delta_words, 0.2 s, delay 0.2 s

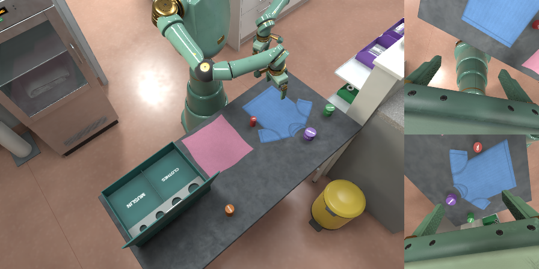R 257 1069 860, 11 99 3, -42 2 91, 110. L 224 1142 1136, 0 100 0, -60 0 -80, 110. Base. Camera 1398, -6 86 50, 100 8 0

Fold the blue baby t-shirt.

R left 20 near 2 tipnear 2 ccw 5 tipleft 5 L right 0
